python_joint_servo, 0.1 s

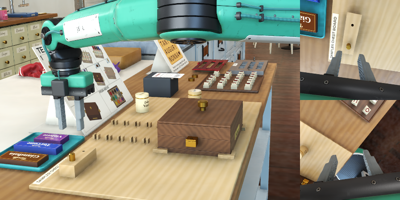R joints 117 89 -104 118 -83 101 -105, 425 -486 230, 0 0 -100, -71 -71 0, 55. L joints 98 36 -108 69 102 -80 -59, 728 296 128, -1 -1 -100, -100 -1 1, 35. Torso joints 556. Base. Camera 231 1196 451, 31 -92 -26, -95 -31 -3
right.servo_j([2.042, 1.550, -1.809, 2.062, -1.452, 1.764, -1.837])
right.gripper.move(0.055)
left.servo_j([1.716, 0.624, -1.891, 1.199, 1.779, -1.399, -1.030])
left.gripper.move(0.035)
torso.move(0.556)
base.move(0.000, 0.000, 0.000)

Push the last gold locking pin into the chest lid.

left.servo_j([1.692, 0.624, -1.891, 1.186, 1.763, -1.378, -1.039])
